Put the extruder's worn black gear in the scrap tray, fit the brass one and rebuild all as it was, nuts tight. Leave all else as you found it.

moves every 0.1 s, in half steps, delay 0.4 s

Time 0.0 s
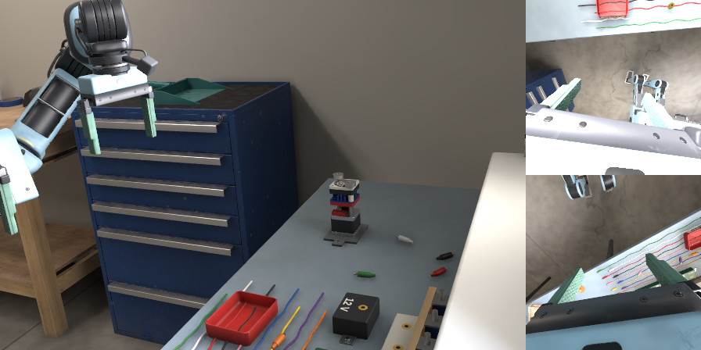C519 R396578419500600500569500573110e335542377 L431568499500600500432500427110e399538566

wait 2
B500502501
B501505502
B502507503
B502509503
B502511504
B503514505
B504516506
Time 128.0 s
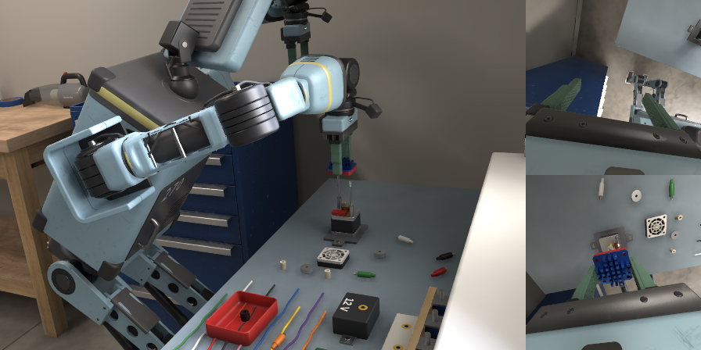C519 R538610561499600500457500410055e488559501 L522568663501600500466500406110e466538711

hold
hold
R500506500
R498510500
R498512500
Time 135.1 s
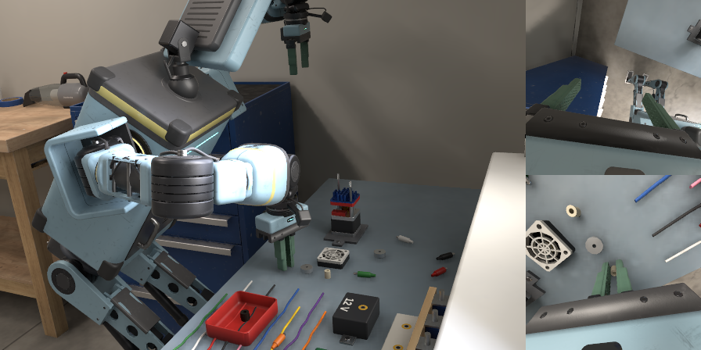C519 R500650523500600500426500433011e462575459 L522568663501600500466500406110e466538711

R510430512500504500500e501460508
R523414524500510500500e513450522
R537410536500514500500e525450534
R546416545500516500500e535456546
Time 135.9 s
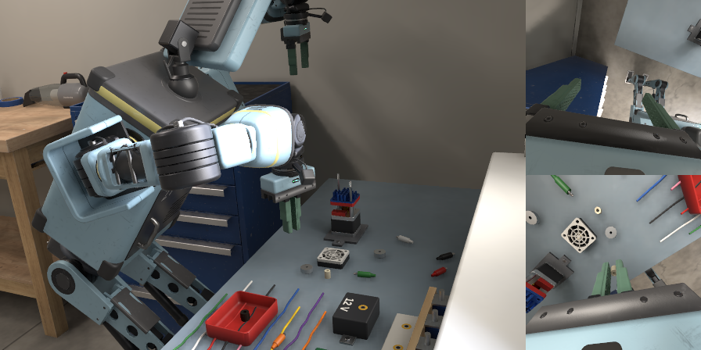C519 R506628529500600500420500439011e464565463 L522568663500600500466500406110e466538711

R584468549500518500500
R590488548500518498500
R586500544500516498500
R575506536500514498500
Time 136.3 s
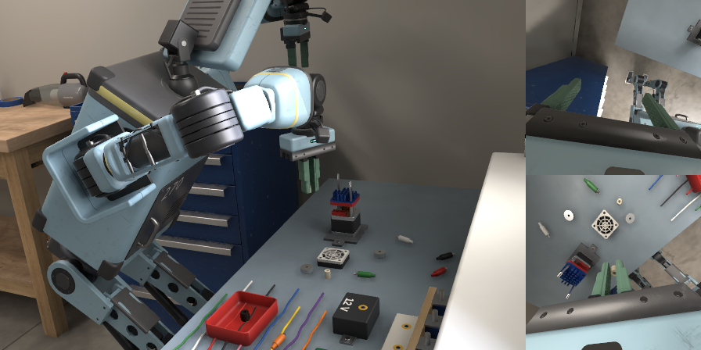C519 R519612540500600499413499451011e473556476 L522568663501600500466500406110e466538711

R546518519500512498500
R517528505500508498500
R504522499
hold
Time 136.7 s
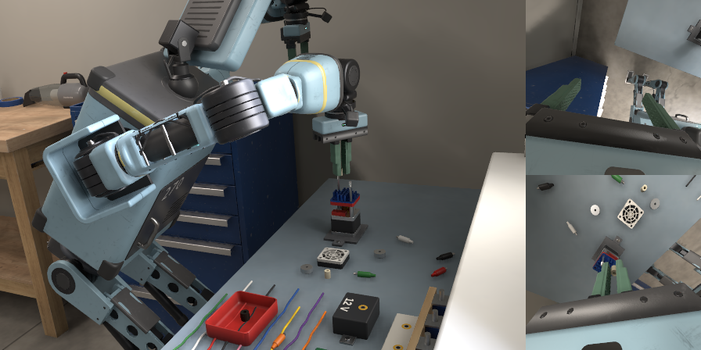C519 R538609551499600500407499462011e483556493 L522568663501600500466500406110e466538711

hold
hold
hold
R498506500
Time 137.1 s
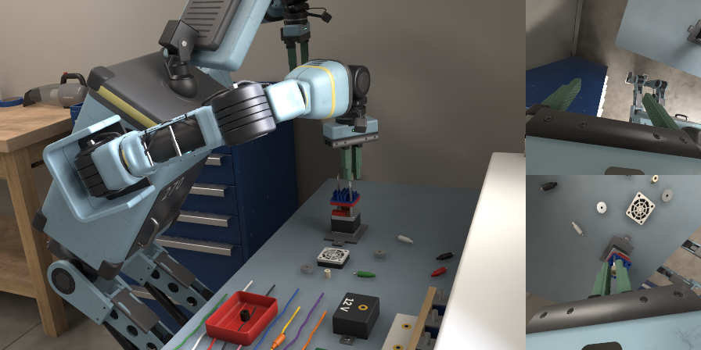C519 R542613552500600500406500467011e487558498 L522568663501600500466500406110e466538711

R498510500
R498512500
R500514500
R500514500
R500512500
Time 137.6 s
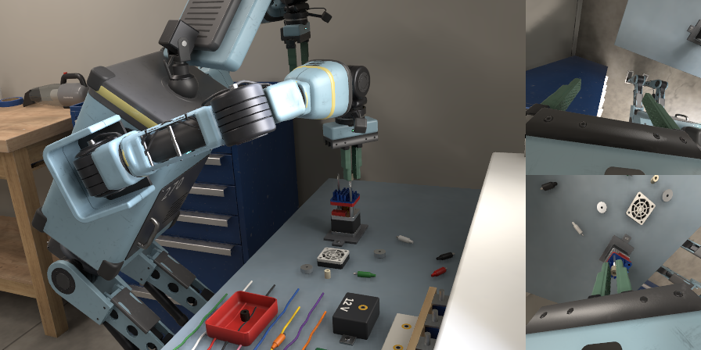C519 R541614552500600500406500467011e487559498 L522568663501600500466500406110e466538711

R500510500
R500510500
R500512500
R500500500
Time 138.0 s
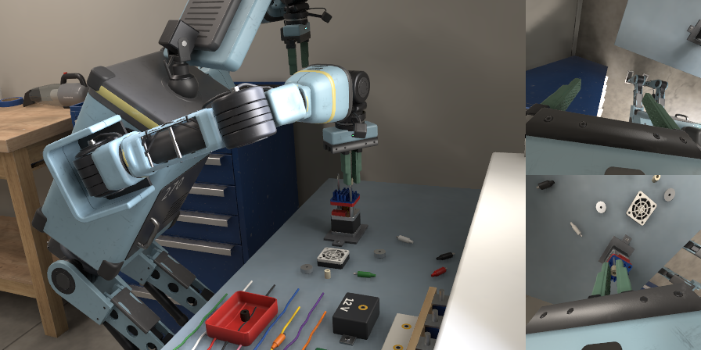C519 R541616552500600500406500467011e487560497 L522568663501600500466500406110e466538711

hold
hold
hold
hold
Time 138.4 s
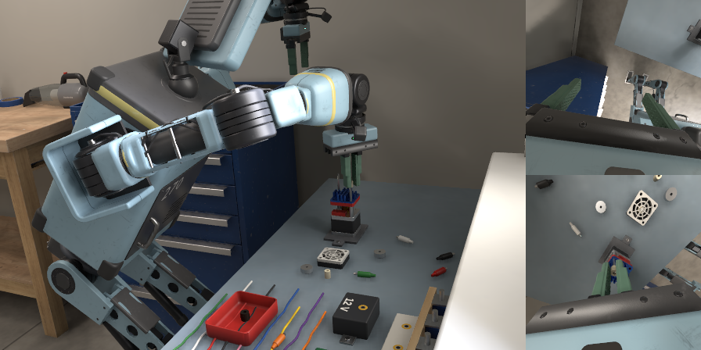C519 R541617552501600500406501467011e487560497 L522568663501600500466500406110e466538711

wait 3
R500502500
R500502502
R499502506500498502500
R498502502
R496502497
R498502498
R504502499
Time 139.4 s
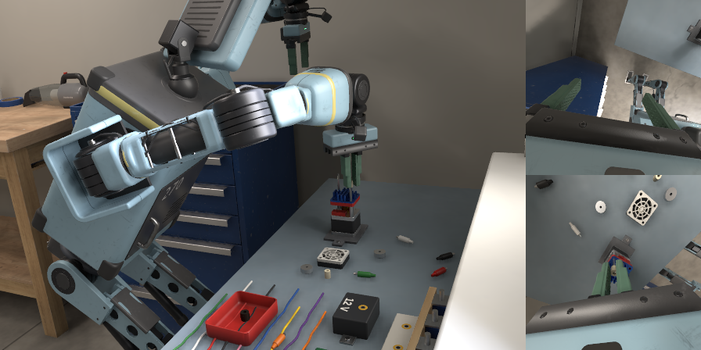C519 R541617552500600500406500467011e487560497 L522568663501600500466500406110e466538711

R506502501
R500502502
R500504502
R500508500
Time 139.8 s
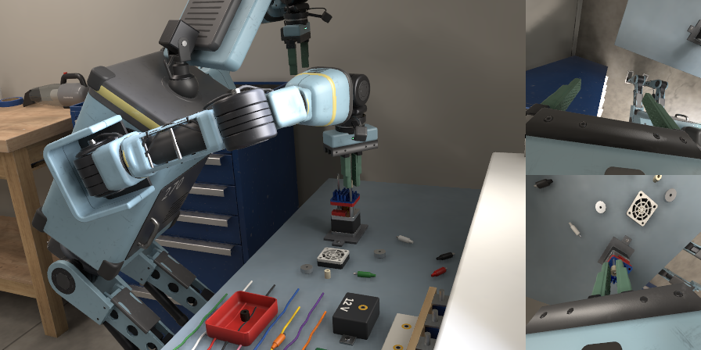C519 R541618552500600500406500466011e487561497 L522568663500600500466500406110e466538711

R500512502
R500512502
R500512500
R500512500
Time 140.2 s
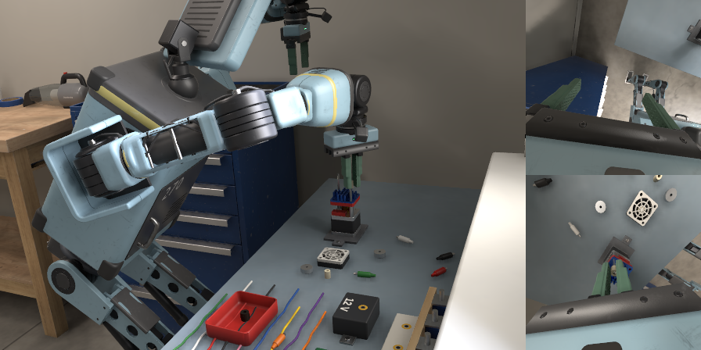C519 R541618552499600500406499466011e487561498 L522568663501600500466500406110e466538711

R500512500
R500510500
R500510500
R500510500
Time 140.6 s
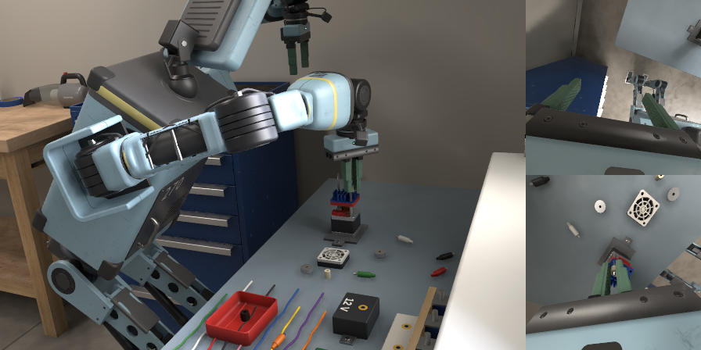C519 R541621552499600500406499466011e488562497 L522568663501600500466500406110e466538711

R500512500
R500512500
R500512500
R500510500
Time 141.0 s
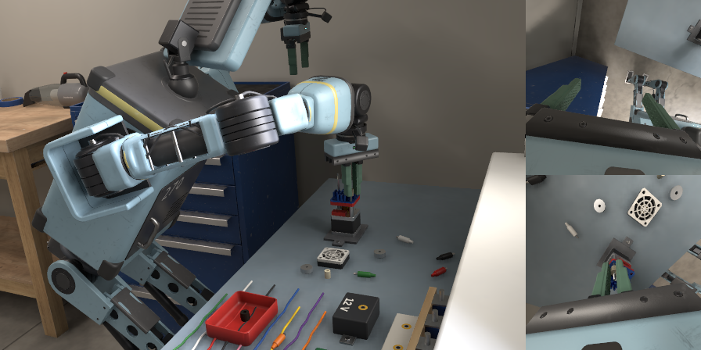C519 R541623552499600500406499466011e488563497 L522568663501600500466500406110e466538711

hold
hold
hold
R500502500500500500513
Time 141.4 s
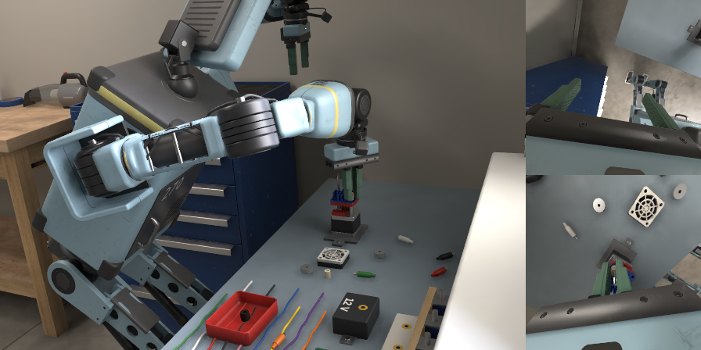C519 R541626552499600500406499466011e488565497 L522568663501600500466500406110e466538711

hold
hold
hold
hold
R500492502
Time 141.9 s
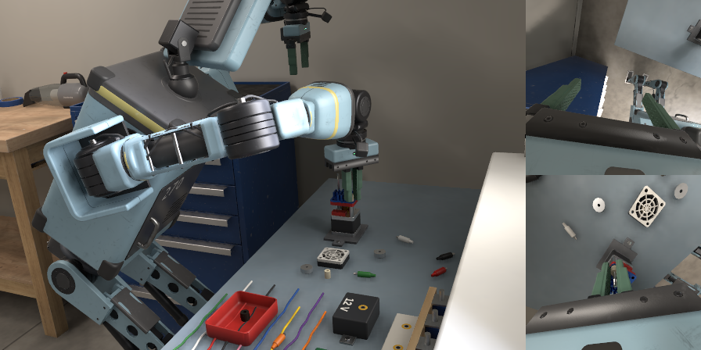C519 R541626552499600500406499466018e488565497 L522568663501600500466500406110e466538711

R500478502
R500456500
R500434500
R488434484500492498500
R472450461500478500500
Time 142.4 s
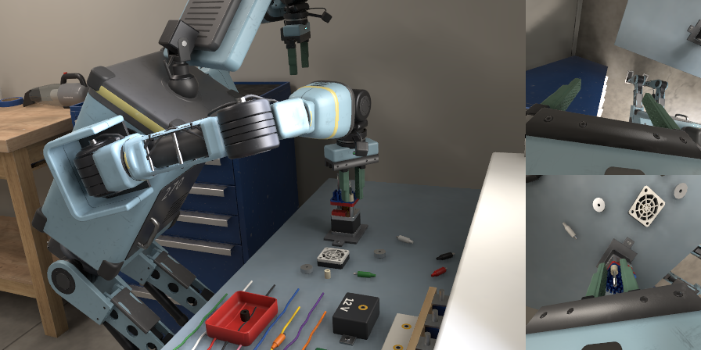C519 R541625552499600500406499466024e488565497 L522568663500600500466500406110e466538711

R455474435500466500500
R446498419500462500500
R446526417500462500500
R455556422500460502500
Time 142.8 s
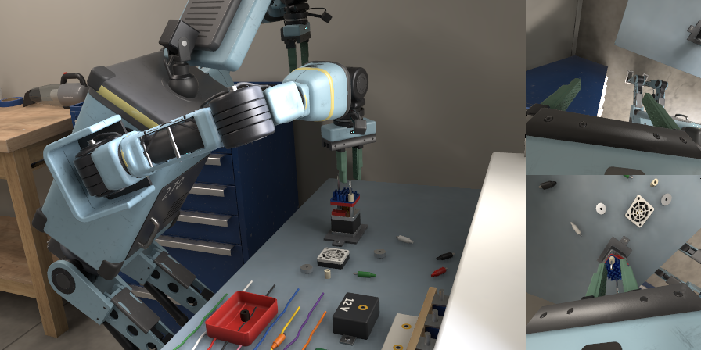C519 R539612550500600500408500461024e486559496 L522568663500600500466500406110e466538711

R466576430500462502500e461538435
R473586435500464500500
R477588440500464500500
R478590442500464500500
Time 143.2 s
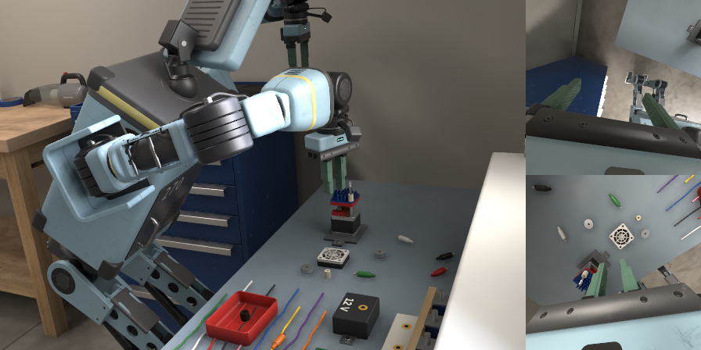C519 R529614533501600500422500437024e477560479 L522568663501600500466500406110e466538711

R482578449500468500500
R486558461500476500500
R491534478500486500500
hold
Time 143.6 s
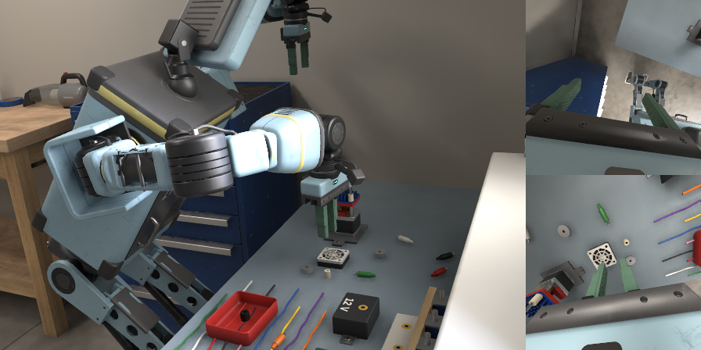C519 R523633519500600500444500417024e469569466 L522568663501600500466500406110e466538711

hold
R500502500
R500512500
R500524502
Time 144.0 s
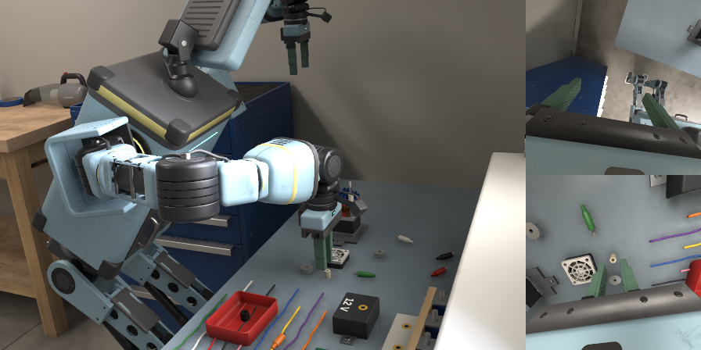C519 R520644511500600500457500410024e464577460 L522568663501600500466500406110e466538711

R500526502
R500522500e504504503
R500514500
hold
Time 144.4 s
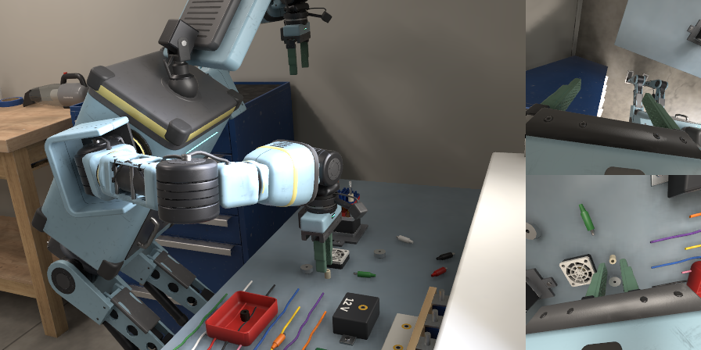C519 R520646511500600500457500410024e464578460 L522568663501600500466500406110e466538711

hold
R500500500500500500484
hold
hold
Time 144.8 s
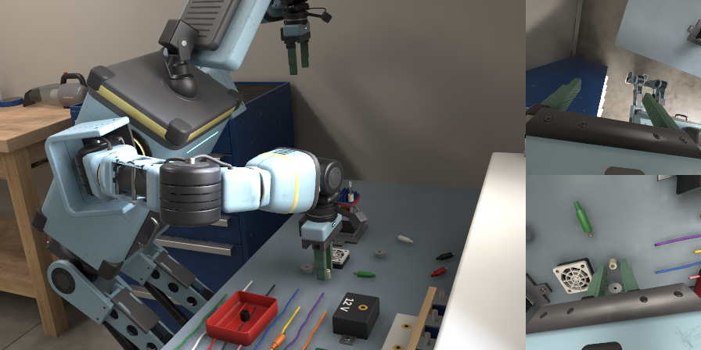C519 R520650512500600500457500410024e465579460 L522568663501600500466500406110e466538711

hold
R500496500
R500478500500500500497
R502456502500500500497
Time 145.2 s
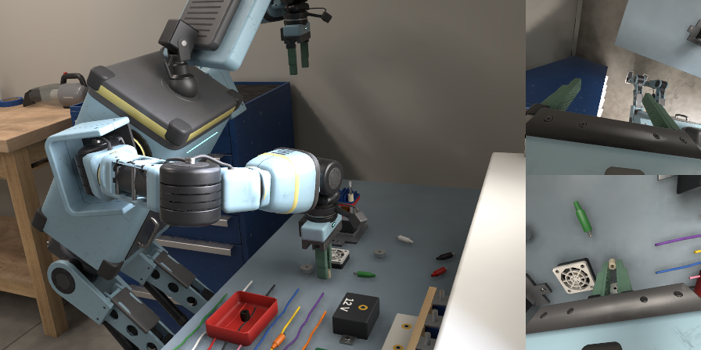C519 R520650512500600500457500410011e465579460 L522568663501600500466500406110e466538711

R504430511500504500504
R509412524500512500500
R516410543500520502500
R522416558500528502500e534448544
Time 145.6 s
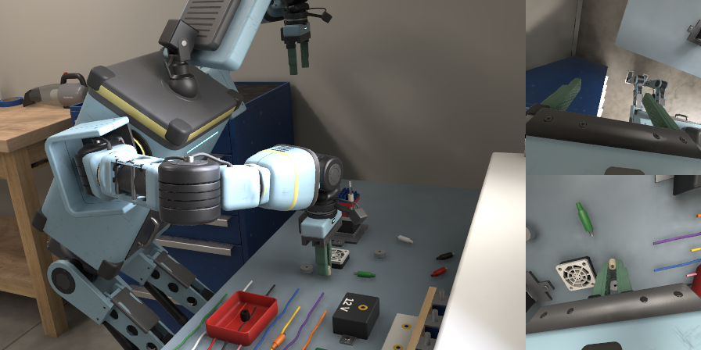C519 R520647512500600500457500410011e464578460 L522568663500600500466500406110e466538711

R525420564500530500500
R525422564500530500500
R525430573500532500500
R524444583500532500500
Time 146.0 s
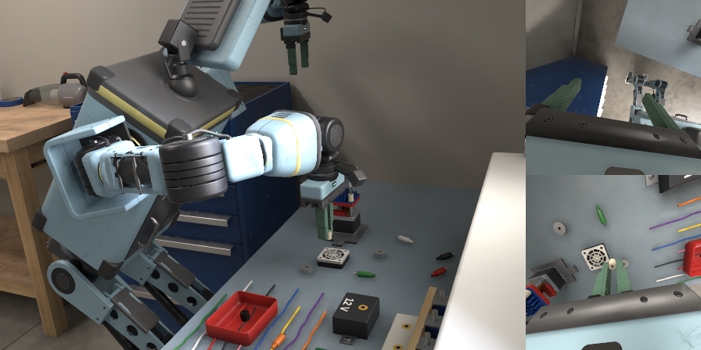C519 R523629519500600500447500415011e467570464 L522568663501600500466500406110e466538711

R524466593500532500500
R523486599500532500500
R521498602500532500500
R521502602500530500500
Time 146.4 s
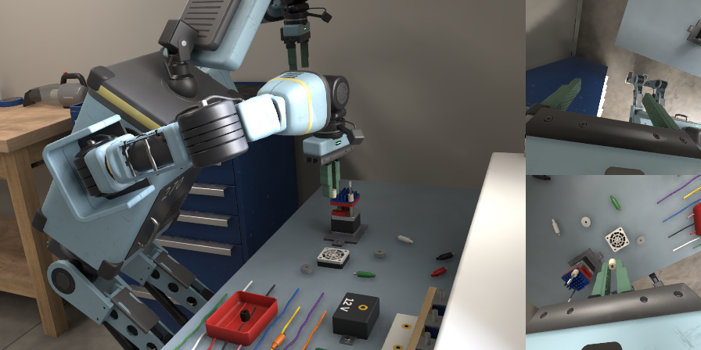C519 R528612534500600500428500431011e475560476 L522568663501600500466500406110e466538711

R518502592500528498500
R515506577500524498500
R509518544500518500500
R504526515500512500500
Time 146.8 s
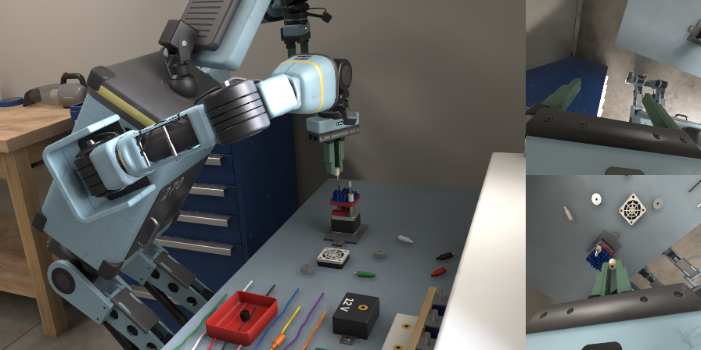C519 R533609556499600500413499450011e484556494 L522568663500600500466500406110e466538711

R502518500e500498502
Re498496500
R498500500
hold
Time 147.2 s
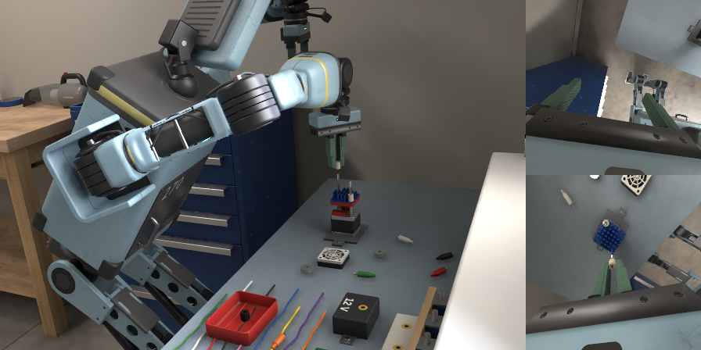C519 R535612570499600499406499465011e489556508 L522568663501600500466500406110e466538711

hold
R500504500
R500510500
R500512498
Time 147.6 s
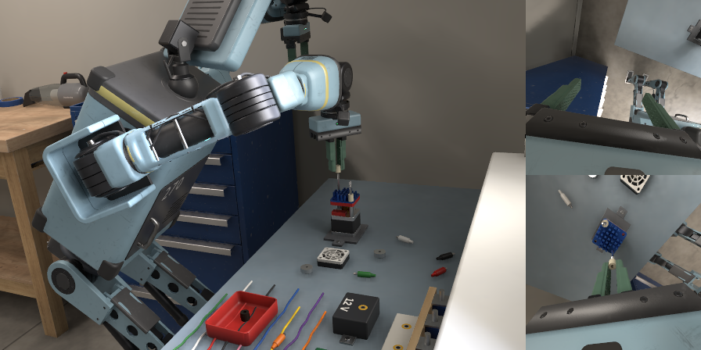C519 R535613570500600500406500466011e489556508 L522568663500600500466500406110e466538711

R500512498
R500512500
R500512500
R500510500
R500510500
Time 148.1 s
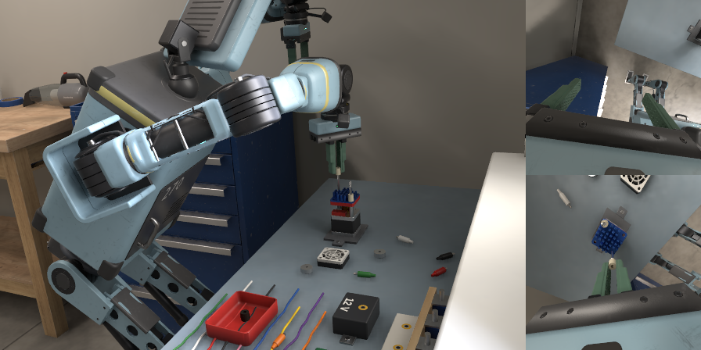C519 R535615570500600500406500466011e489557508 L522568663501600500466500406110e466538711

R500512500
R500514500
R500500500
hold
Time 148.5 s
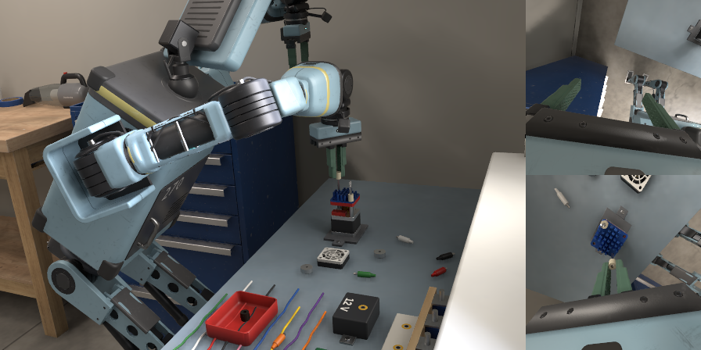C519 R535618570500600500406500466011e489558508 L522568663501600500466500406110e466538711

hold
hold
hold
hold
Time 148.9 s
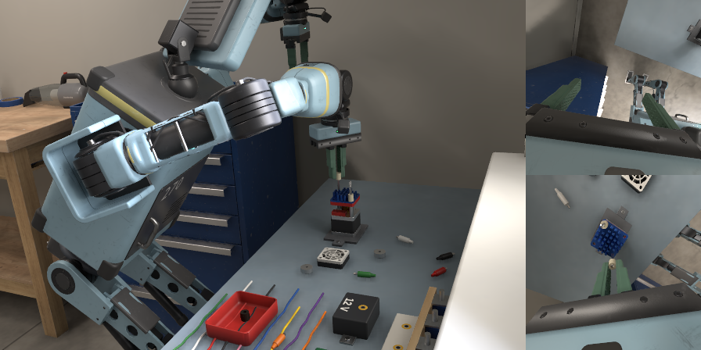C519 R535618570500600500406500466011e489559508 L522568663501600500466500406110e466538711

hold
R500502500
R500502502500502498500
R497502504
hold
R498500498
R499500496
R503500496
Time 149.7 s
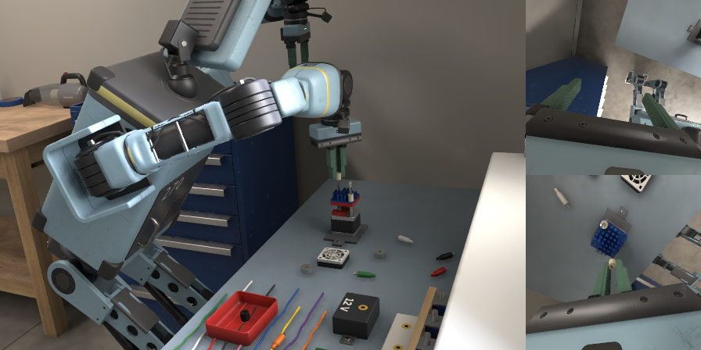C519 R535618570500600500406500467011e489558508 L522568663501600500466500406110e466538711

R506502499
R502502500
R500502500500500500500
R498506500
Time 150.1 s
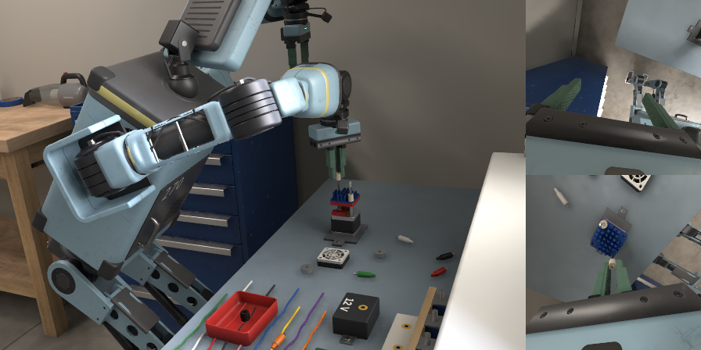C519 R535618570501600500406501467011e489558507 L522568663500600500466500406110e466538711

R498510500
R500512500
R500512500
R500512500
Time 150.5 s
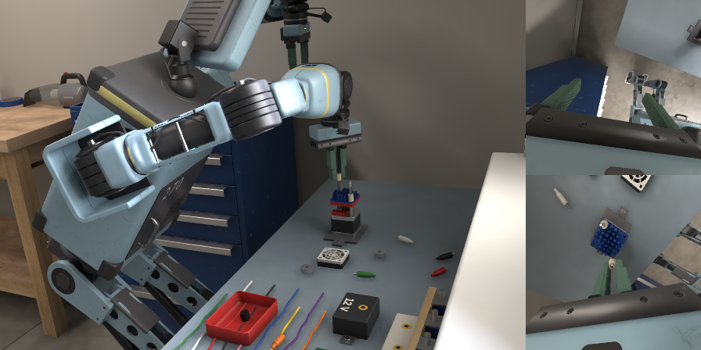C519 R535618570500600500406500467011e489559508 L522568663501600500466500406110e466538711

R500512500
R500512500
R500512500
R500510500
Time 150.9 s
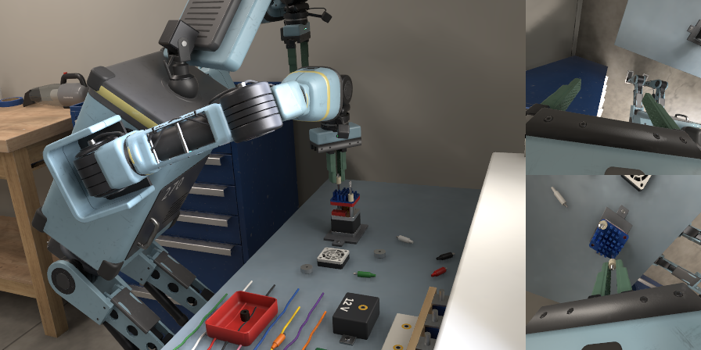C519 R535621570500600500406500467011e490560507 L522568663501600500466500406110e466538711

R500510500
R500510500
R500512500
R500510500
